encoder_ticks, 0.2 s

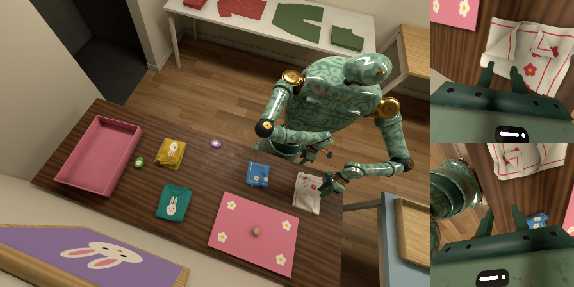R joints 93 17 -94 122 110 -111 52, 361 -21 140, 15 0 -99, 99 -2 15, 40. L joints 60 45 -70 119 65 -83 3, 496 134 85, 48 -26 -84, -87 -3 -49, 36. Torso joints 310. Base. Camera 883 -427 1124, -42 -9 -90, -31 95 5
3103,2242,983,3437,3302,788,2645,40,2728,2564,1253,3407,2789,1101,2081,36,310,0,0,2048

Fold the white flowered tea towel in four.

3103,2242,983,3437,3301,788,2645,40,2704,2590,1247,3425,2733,1174,1978,35,310,0,0,2048
